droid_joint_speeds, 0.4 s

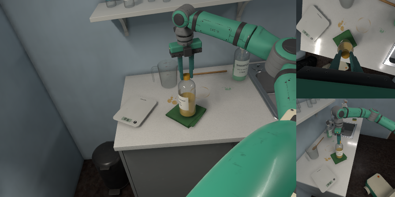R joints -24 104 -83 72 -78 101 -135, 413 586 248, 0 0 -100, 80 -59 0, 33. Camera -248 38 825, 48 62 -62, 71 -69 -14

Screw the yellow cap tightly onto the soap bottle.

[0.00, -0.02, -0.01, 0.01, -0.01, -0.02, 0.03, 0.82]
